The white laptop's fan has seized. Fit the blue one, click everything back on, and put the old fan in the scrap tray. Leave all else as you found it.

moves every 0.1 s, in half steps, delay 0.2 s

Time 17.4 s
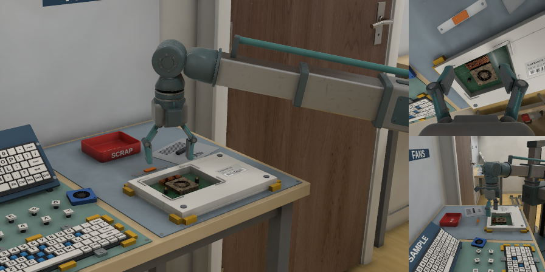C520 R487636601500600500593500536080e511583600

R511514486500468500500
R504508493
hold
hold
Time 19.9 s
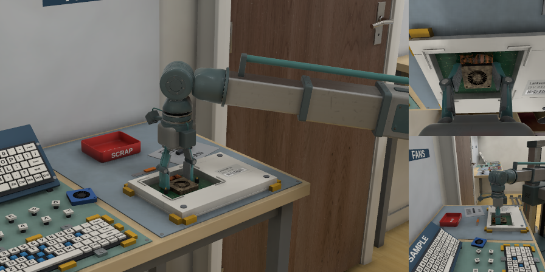C520 R491646596500600500576500566054e515592595

R499462501500502500500
R487462504500514500500
R469468511500530500500
R436478521499560499500
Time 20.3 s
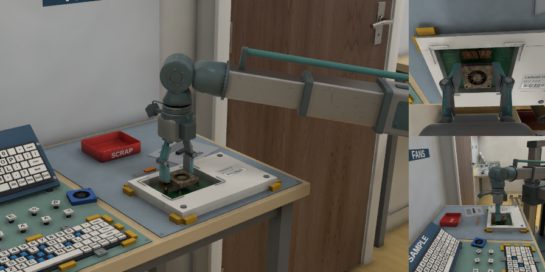C520 R490641596500600500576500565054e515588595

R408486529499588499500
R389492536500608500500
R381498539500616500500
R380502540501618501500
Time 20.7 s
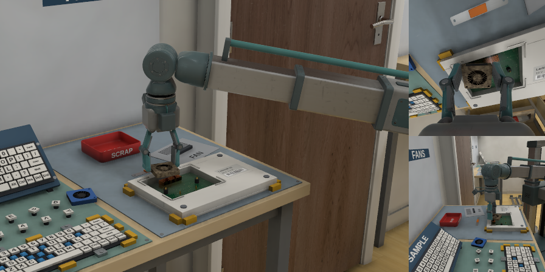C520 R479637600501600500594500533054e506584598

R384508539500616500500
R404512531500596500500
R428518524500572500500
R459532512501542501500
